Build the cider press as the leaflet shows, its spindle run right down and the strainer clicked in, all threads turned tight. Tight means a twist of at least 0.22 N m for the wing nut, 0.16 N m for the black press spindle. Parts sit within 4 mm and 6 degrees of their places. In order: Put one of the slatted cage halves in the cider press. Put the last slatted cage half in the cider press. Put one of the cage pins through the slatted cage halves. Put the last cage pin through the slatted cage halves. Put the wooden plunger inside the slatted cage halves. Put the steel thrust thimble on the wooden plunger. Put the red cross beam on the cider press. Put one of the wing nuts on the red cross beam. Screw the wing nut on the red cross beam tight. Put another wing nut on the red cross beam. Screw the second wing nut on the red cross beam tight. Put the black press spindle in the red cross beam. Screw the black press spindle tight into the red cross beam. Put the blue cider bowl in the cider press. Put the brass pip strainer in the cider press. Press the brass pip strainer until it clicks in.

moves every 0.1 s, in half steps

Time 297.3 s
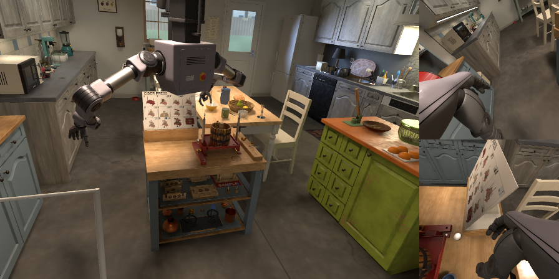C526 R505659755532585458410541516058t515510624i524583625m505584625r489541566l473538559e559596708 L326676586500600500568500427096t515512623i526395624m505394625r484394622l460398603e379585508

B523477517
B516484512
B509491507
hold
hold
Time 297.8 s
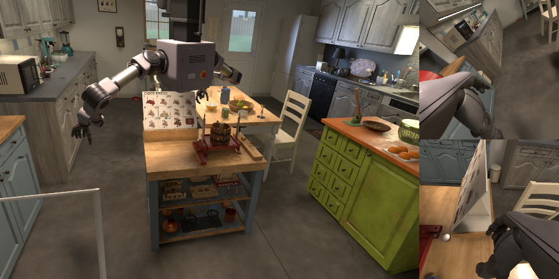C526 R499659767533585459410541513058t515510624i524583625m505584625r489541566l473538559e555596722 L327676591500600500571500430096t515512623i526395624m505394625r484394622l460398603e383585515

hold
hold
hold
R503506492500494500500
R506516481500488502500
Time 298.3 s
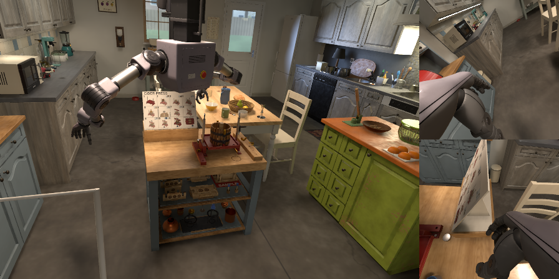C526 R500659766534585460410541512058t515510624i524583625m505584625r489541566l473538559e555596721 L327676590500600500571500429096t515512623i526395624m505394625r484394622l460398603e383585515

R513532463498474504500
R521546446497460506500
R526558431497452508500
R529564421497446512500
R528566415495442516500
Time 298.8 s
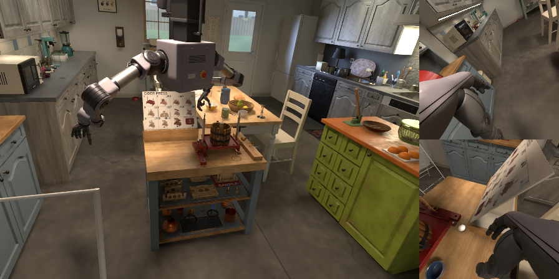C526 R505672751540587472409535477058t515510624i524583625m505584625r489541566l473538559e559599715 L327676590500600500571500429096t515512623i526395624m505394625r484394622l460398603e383585515

R526564415496444520500
R518566414496444526500
R510564415499446530500
R492564416501448534500
R477564420503452536500
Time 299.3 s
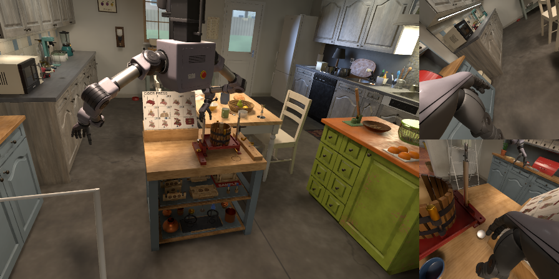C526 R508690729528595489426514434058t515510624i524583625m505584625r489541566l473538559e563607702 L328676590500600500571500429096t515512623i526395624m505394625r484394622l460398603e383585515

R461566425503458536500
R456568434505466534500
R461570445507472530500
R470564457506480522500
R481554472505486512500
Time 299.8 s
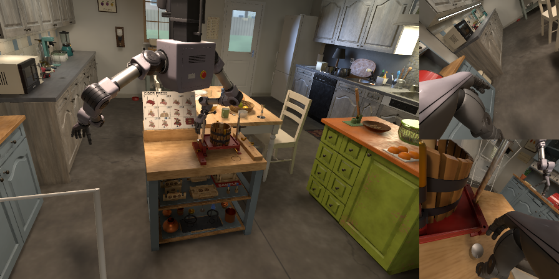C526 R498708713502600498447500415058t515510624i524583625m505584625r489541566l473538559e554625682 L327676590500600500571500429096t515512623i526395624m505394625r484394622l460398603e383585515

R492540483503492506500
R499524492502496502500
R502514498
R502508500
hold
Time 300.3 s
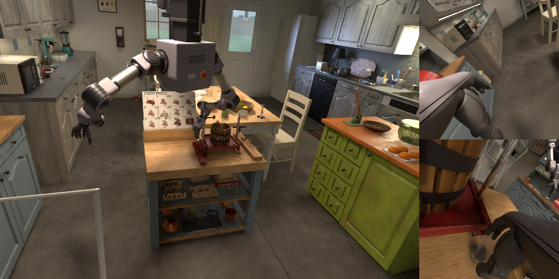C526 R497714711500600500450500413058t515510624i524583625m505584625r489541566l473538559e549629678 L327676590500600500571500429096t515512623i526395624m505394625r484394622l460398603e383585515

hold
hold
hold
R500504500
R500510500
R500522500
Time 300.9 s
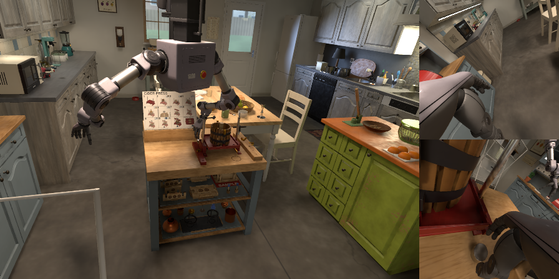C526 R497715711500600500450500413058t515510624i524583625m505584625r489541566l473538559e549630678 L327676590500600500571500429096t515512623i526395624m505394625r484394622l460398603e383585515

R500532498
R500536498
R500532500
R500524502
R500516502
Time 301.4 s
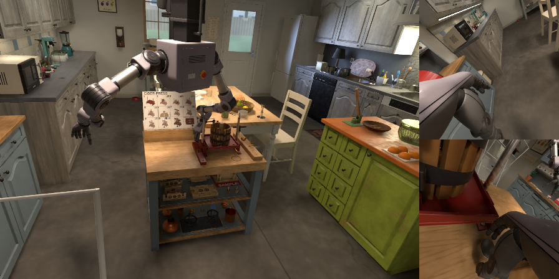C526 R497724711500600500450500413058t515510624i524583625m505584625r489541566l473538559e543633677 L327676590500600500571500429096t515512623i526395624m505394625r484394622l460398603e383585515

hold
R500502500
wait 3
Rt500505500i500496500m500497500
Rt500506500i499495500m500495500
Rt500506500i499495500m500495500
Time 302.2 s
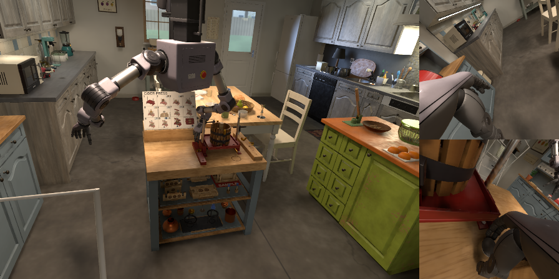C526 R497724711500600500450500413052t515514624i524580625m505581625r489541566l473538559e542634677 L327676590500600500571500429096t515512623i526395624m505394625r484394622l460398603e383585515

Rt500505500i500495500m500495500
Ri500495500m500495500
Rt500503500i500495500m500495500
Rt500503500i500496500m500495500
R500502500t500503500i500496500m500495500
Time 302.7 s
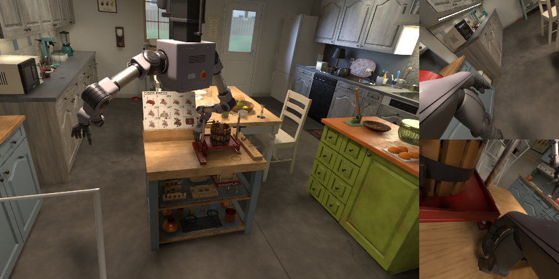C526 R497724711500600500450500413039t515519624i523573625m505573625r489541566l473538559e542634677 L327676590500600500571500429096t515512623i526395624m505394625r484394622l460398603e383585515

Rt500503500i500496500m500495500
R500500500t500499500i500496500m500501500
Rt501505500i500499500m500498500
Rt501516497i500495499m500493498r500500498l500500498
Rt502522495i499492498m500490497r500500497
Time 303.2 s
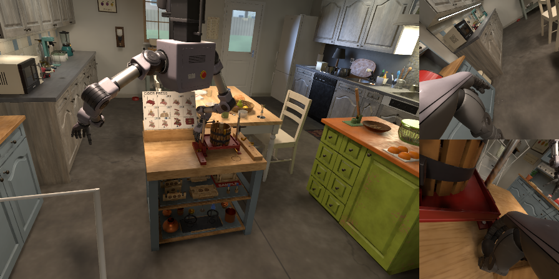C526 R497725711500600500450500413034t515521624i523570625m505571625r489541565l473538559e542634677 L327676590500600500571500429096t515512623i526395624m505394625r484394622l460398603e383585515

Rt501519496r500500497l500500497
R500496500t501520495i499489497m500488496r500500497
R500490500r500500497l500500498
R500476498i499490498r500500497l500500498
R498456498500498500500r500501497l500500498
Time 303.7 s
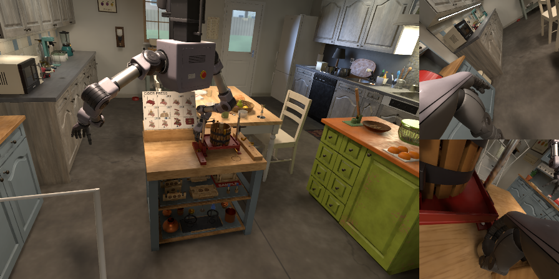C526 R497722711500600500450500413032t514523624i522569625m505570625r489541560l473538555e544633677 L327676590500600500571500429096t515512623i526395624m505394625r484394622l460398603e383585515

R498434502502496498500
R497418506504496496500t502522494i499489497m500487496r500501497l500501498
R495410513505498493500t503525493i499487497m500486495
R494404523509502489500t503528491i499486496m500485494r500501498l500501498
R497406536511504487500l500501499
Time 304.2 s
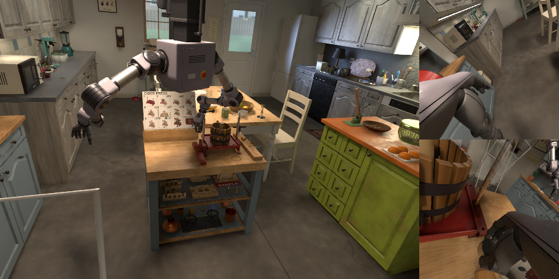C526 R496701714505600505452507413032t515523624i522569625m505570625r488542556l473539552e556624682 L327676590500600500571500429096t515512623i526395624m505394625r484394622l460398603e383585515

R498412542513506485500l500501499
R496414547514508483500l500501499
R495412551518510482500
R495416553521510484500
R495416553523512484500
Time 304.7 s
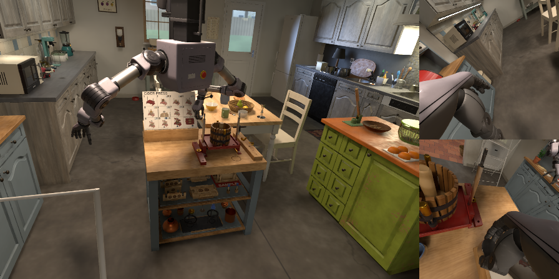C526 R496677727521596519448527419032t515523624i522569625m505570625r488543556l472540551e563610698 L327676590500600500571500429096t515512623i526395624m505394625r484394622l460398603e383585515

R495416551523512484500
R492414549525512486500
R494420547525512488500
R496434539523512490500
R497452528517508492500
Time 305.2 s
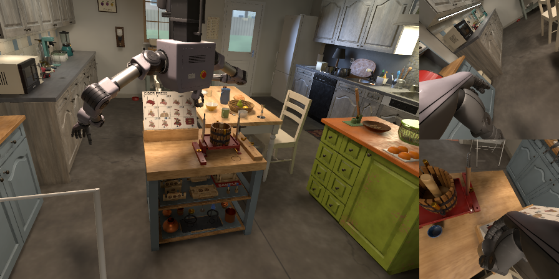C526 R495656740536586536445550434032t515523624i522569625m505570625r488543556l472540551e564592714 L327676590500600500571500429096t515512623i526395624m505394625r484394622l460398603e383585515

R497472516510504495500
R501488508504502498500
R500496502
hold
hold
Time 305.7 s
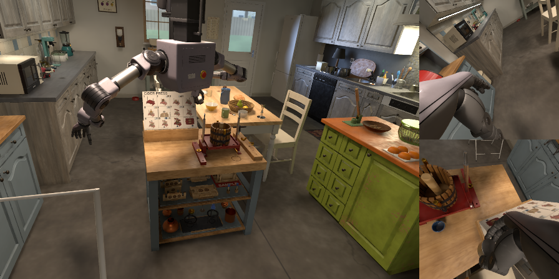C526 R495652742538584539444555437032t515523624i522569625m505570625r488543556l472540551e564589717 L327676590500600500571500429096t515512623i526395624m505394625r484394622l460398603e383585515

hold
B500502498
B502507492
B504515482
B506523472
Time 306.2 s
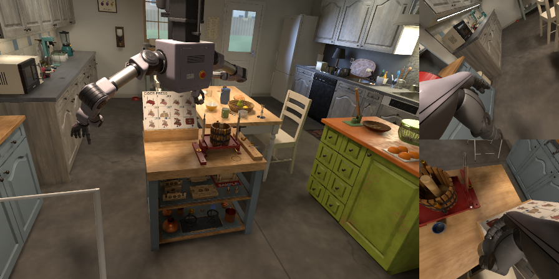C526 R495652740539584538443555439032t515523624i522569625m505570625r488543556l472540551e564589713 L325676592500600500569500428096t515512623i526395624m505394625r484394622l460398603e378585515

B508530463
B511536455
B513543447
B515549440
B517554433
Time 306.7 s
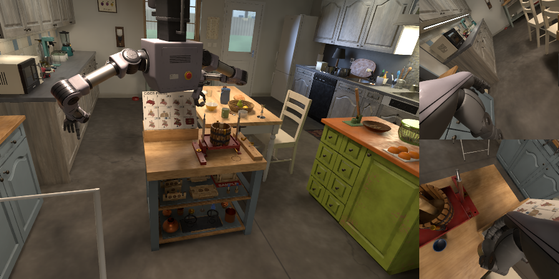C526 R497652724545584531433554449032t515523624i522569625m505570625r488543556l472540551e560589686 L304676609500600500556500417096t515512623i526395624m505394625r484394622l460398603e343585524

B519558427
B521562423
B522565419
B522565419
B522566417
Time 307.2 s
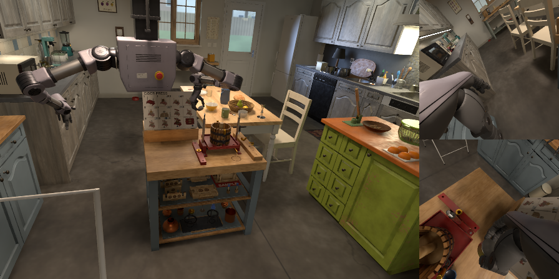C526 R494652700552584517421554470032t515523624i522569625m505570625r488543556l472540551e544589646 L276676643500600500530500405096t515512623i526395624m505394625r484394622l460398603e290585550

B523568415
B522567417
R500498502500500498500 B521563421
B520561423
B519558427
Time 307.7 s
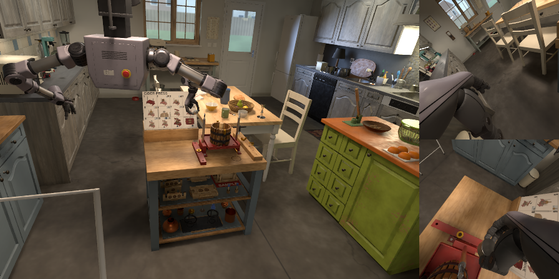C526 R484652675555584501416555495032t515523624i522569625m505570625r488543556l472540551e515591608 L259676686500600500500500400096t515512623i526395624m505394625r484394622l460398603e245585593

B518554432
B515548441
B513544446
R500500498 B511537454
B509530463
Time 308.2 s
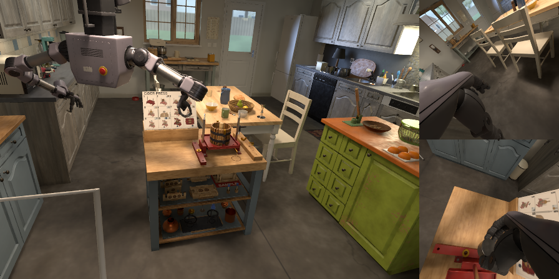C526 R472652660554584489417555513032t515523624i522569625m505570625r488543556l472540551e488591588 L254676719500600500479500402096t515512623i526395624m505394625r484394622l460398603e221585632

B507522472
B504515481
B502508491
hold
hold
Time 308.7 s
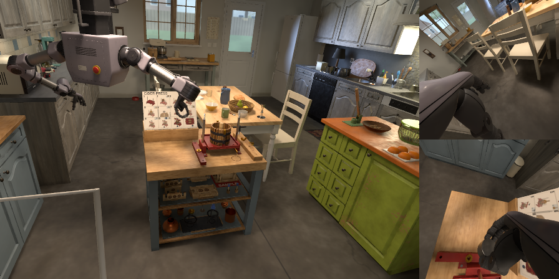C526 R468652656553584485418555518032t515523624i522569625m505570625r488543556l472540551e480591584 L255676729500600500473500404096t515512623i526395624m505394625r484394622l460398603e216585644

hold
hold
hold
hold
R509498505502508498500
R519494512504518496500
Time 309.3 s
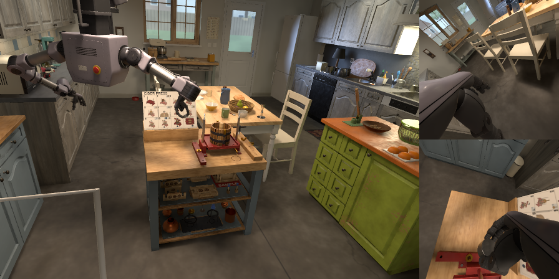C526 R469652657553583485419555520032t515523624i522569625m505570625r488543556l472540551e480590584 L255676728500600500473500404096t515512623i526395624m505394625r484394622l460398603e216585643

R539488527509538491500
R558484539517560488500
R575480549523574486500
R587476554527582487500
R590478556531588491500
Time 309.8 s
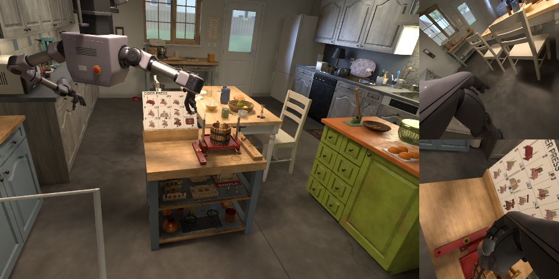C526 R485647666548582469449555566032t515523624i522569625m505570625r488543556l472540551e485580588 L255676728500600500473500404096t515512623i526395624m505394625r484394622l460398603e216585643

R593478554531586493500
R595486549534584499500
R592498544538582502500
R600512535539580504500
R601526531541578506500
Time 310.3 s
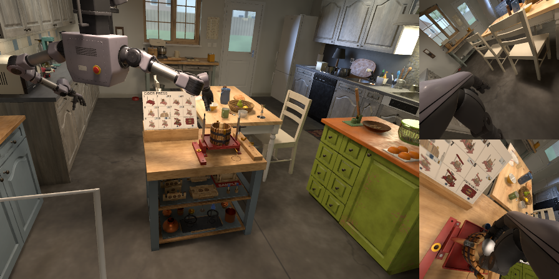C526 R510645678521592468514529595032t515523624i522569625m505570625r488543556l472540551e484586590 L255676728500600500473500404096t515512623i526395624m505394625r484394622l460398603e216585643

R597542523541572508500
R596552517539568508500
R583558512535558509500
R567560510531548507500
R545554506522532504500
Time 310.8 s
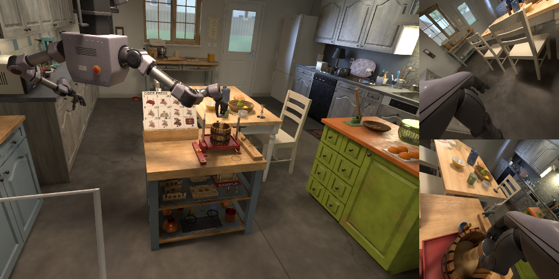C526 R531659683501600494564504577032t515523624i522569625m505570625r488543556l472540551e476604595 L255676729500600500473500404096t515512623i526395624m505394625r484394622l460398603e216585643

R526542504512518501500
R512530503506510499500
R504518502
hold
R500502500
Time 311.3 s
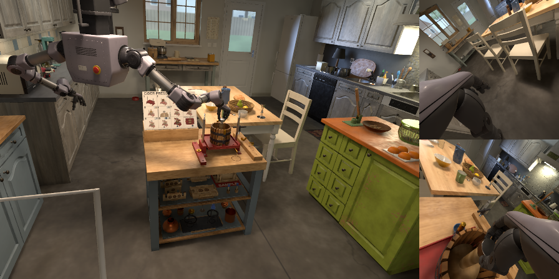C526 R535666684500600500571500571032t515523624i522569625m505570625r488543556l472540551e472610599 L255676729500600500473500404096t515512623i526395624m505394625r484394622l460398603e216585643

hold
hold
hold
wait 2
R498502498
R498504498
